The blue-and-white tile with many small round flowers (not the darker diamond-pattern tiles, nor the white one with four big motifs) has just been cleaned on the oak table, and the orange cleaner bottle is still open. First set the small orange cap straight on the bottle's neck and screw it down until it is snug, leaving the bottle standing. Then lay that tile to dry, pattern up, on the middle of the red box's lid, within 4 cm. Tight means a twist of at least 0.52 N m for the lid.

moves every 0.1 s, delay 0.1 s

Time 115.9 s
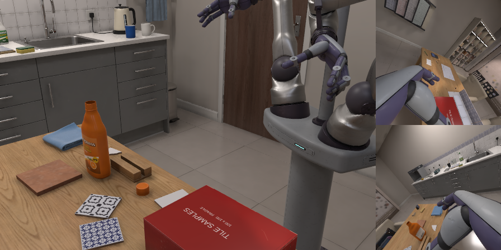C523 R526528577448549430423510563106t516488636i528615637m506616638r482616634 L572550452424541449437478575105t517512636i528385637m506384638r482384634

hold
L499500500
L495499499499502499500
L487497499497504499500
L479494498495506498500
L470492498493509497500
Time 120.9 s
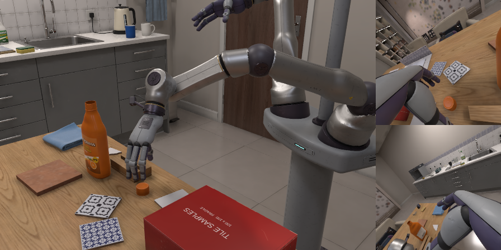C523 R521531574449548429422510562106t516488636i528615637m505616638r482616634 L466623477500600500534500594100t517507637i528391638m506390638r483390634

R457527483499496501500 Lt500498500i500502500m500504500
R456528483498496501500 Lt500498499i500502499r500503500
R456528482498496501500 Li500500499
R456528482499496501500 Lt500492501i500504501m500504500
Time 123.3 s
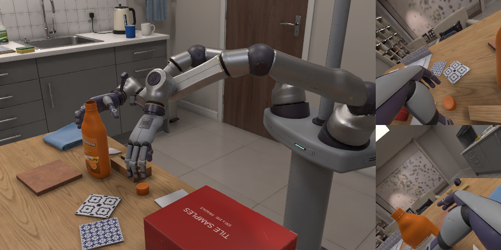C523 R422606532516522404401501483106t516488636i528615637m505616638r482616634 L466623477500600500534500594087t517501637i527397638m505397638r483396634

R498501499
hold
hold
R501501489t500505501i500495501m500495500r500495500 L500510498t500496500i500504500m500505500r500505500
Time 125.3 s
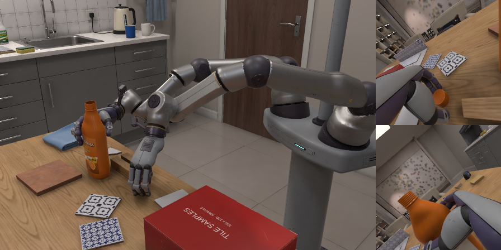C523 R425609504515521403401500485074t517503637i526593638m506592638r485592634 L467640475500600500534500594048t517483637i525417638m505420638r486419634

Ri500495500m500495500r500495500 Lt500495500i499506500m500505500r500505500
Ri500495500m500495500r500501500 Lt500495500i499506500m500505500r500505500
Ri500495500m500495500r500501500 Lt500495500i499506500m500505500r500505500
Rt500502500i500499500m500499500r500499500 Lt500499500i499506500m500505500r500505500
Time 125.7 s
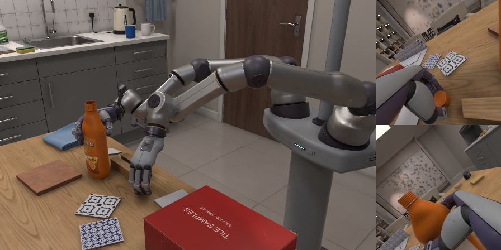C523 R425608504515521403401500485068t517502637i526587638m505586638r485590634 L467640475500600500534500594035t517477637i525425638m505427638r486426634

Rt500517500i499493499m500496499 Lt500492499i500505499m500502499r500505500
Rt501532498i499485498m500492498r500496499 Lt501476494i499512496m500505497
Rt502543494i498478495m500488496r500494499 Lt503462487i499519493m500509495
Rr500493499 Lt504461486i498522492m500511495
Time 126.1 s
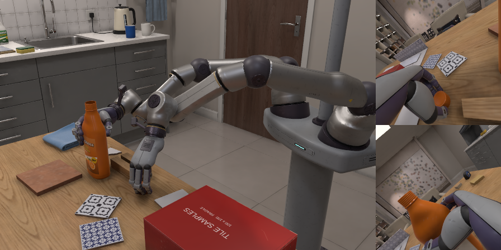C523 R425608504515521403401500484062t517506637i525584638m505585638r485589634 L467640475500600500534500594031t516475637i524426638m505428638r487432634

Rt503543492i498478495m500486496 Lt505462486i498525491m500514495r500501500
R500499500m500487497 L500498500r500502500
R500491500i498480496r500495500 L500489500
R500480499 L500479500m500515494
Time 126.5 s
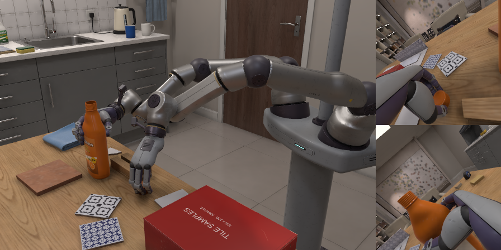C523 R425608504515521403401500485060t517506637i525582637m506584637r485587633 L467639475500600500534500594030t516473637i525426638m506427638r487433634

R503468498499502501500 L503471498500501500500
R508464497499504501500 L507467496
R515473494500506500500 L510466494500502500500
R521485491500509500500 L512468493500503500500
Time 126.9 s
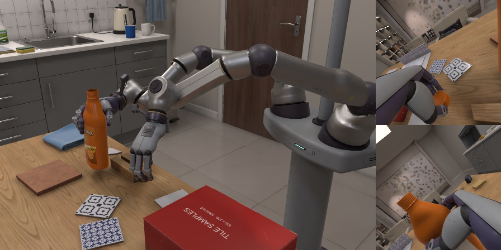C523 R427597503511520403401499489060t514506637i525581637m505584637r485587634 L469627474500600500535500594030t516473637i525426638m505427638r487434634

R527493489500511500500 L514469492500503500500
R529495488501512500500t507543492i499481496r500494499 L515468492500503499500
R531497486501513500500 L515469491500503499500
R534498484500514500500 L515469491500502500500
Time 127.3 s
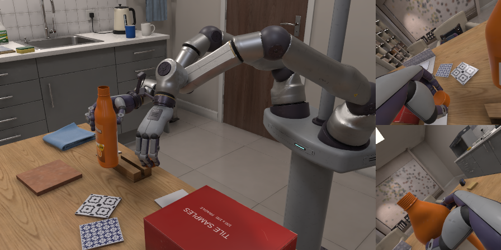C523 R437595499493520402400500507060t514506637i525581637m505583637r485587634 L475613471500600500539500592030t516473637i525426638m506427638r487434634

R536498483500515500500 L515470491500503500500
R538498482500516500500 L516469491500503500500
R539498481500517500500 L516469491500503500500
R538498482500517500500t507543492m500488497 L515469491501503500500
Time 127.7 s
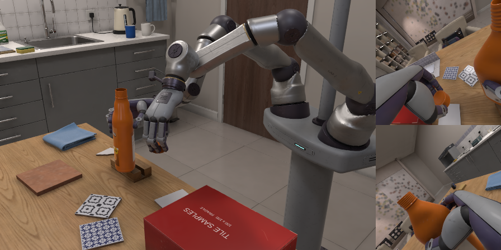C523 R452595493470520407405500530060t515506637i525581637m506583637r485587634 L481600467500600500543500590030t517473637i525426638m506427638r487434634

R537498482500516500500 L515469491501503499500
R536499482500516500500 L515468492500503499500
R533501483500515500500 L511468497
R529505485500513500500 L506468501500501500500
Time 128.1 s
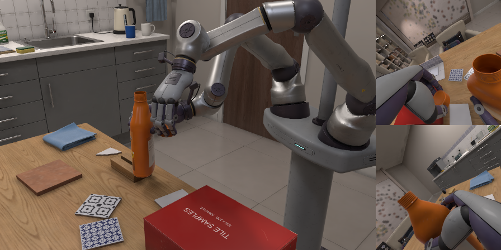C523 R468596486448521417415500553060t516506637i525582637m506583637r485586634 L488586464500600500547500588030t517473637i525426638m505427638r487434634

R520513489500510500500 L497472510
R513520492500506501500 L489477519500499500500
R505521496499503501500 L482486525500498500500
R502518498 L479491526500497500500
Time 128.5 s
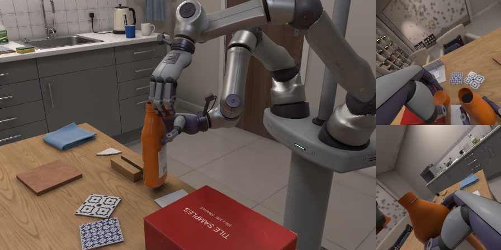C523 R475602483438522424422500563060t517506637i525582637m505583637r485586634 L486575468500600500547500588030t517473637i525426638m506427638r487434634

R500514500 L479496525500496499500
R500511501 L481498523500495499500
R500505500 L486503517500493500500
L490506512500491500500
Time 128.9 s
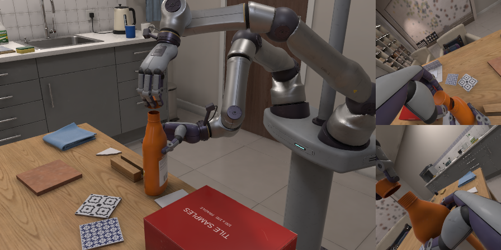C523 R475609482437520425423500564060t517506637i525582637m506583637r485586634 L477573479500600500540499591030t517473637i525426638m505427638r487434634

L495505506
L498502503499498500500
R501500500500500499500
hold
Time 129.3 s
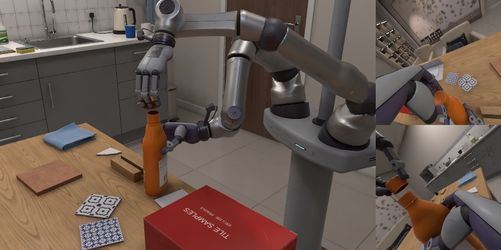C523 R475609482438520425423499564060t518506637i525582637m505583637r485586634 L475574481500600500534500594030t517473637i525426638m506427638r487434634

hold
L504503496
L507506493
L505505495
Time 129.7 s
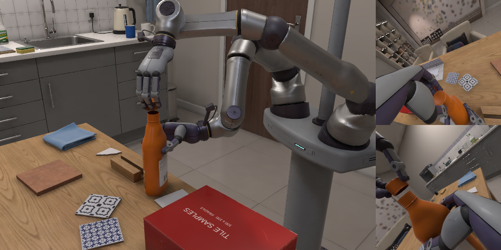C523 R475609482438521425423500564060t518506637i525582637m505583637r485586634 L475575481501600500534500594030t517473637i525426638m506427638r487434634

L501505499
L500504500
L500504500
Rt503543492i499481496m500489497r500495500 L500503500500503501500
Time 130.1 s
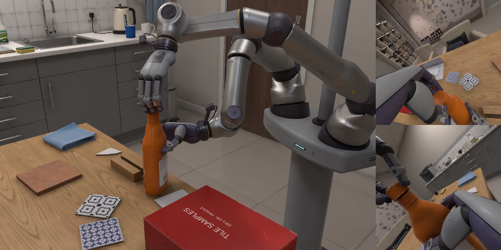C523 R475609482438521425423500564060t518506637i525582637m506583637r485586634 L476578480500600500534500594030t517473637i525426638m506427638r487434634

L500503499500506500500
L501501500500507500500
L501501501501507500500
L501501500501507500500
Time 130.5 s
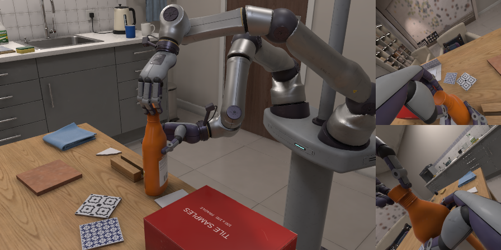C523 R475609482438521425423500564060t517506637i525582637m506583637r485586634 L477579480500600500542500591030t517473637i525426638m506427638r487434634

L500503500500507500500
L499503500500507501500
L500503500500506501500
L500502500500504500500
